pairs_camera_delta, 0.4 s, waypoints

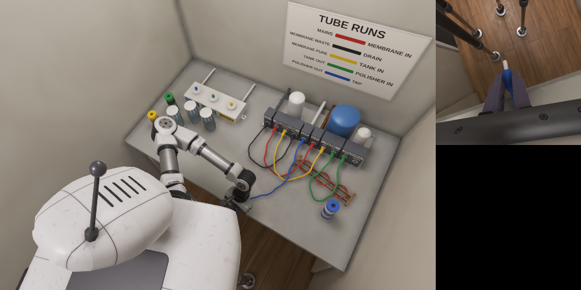R 71 292 1168, -14 72 68, -74 -53 41, 13. Base. Camera 1993, -15 -46 -87

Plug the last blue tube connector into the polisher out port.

position x=+54 y=-65 z=-116 rotation rx=-8.7 ry=-13.7 rz=-20.4 grip=-13 | base forward=+0 left=+0 turn_left=+0.0
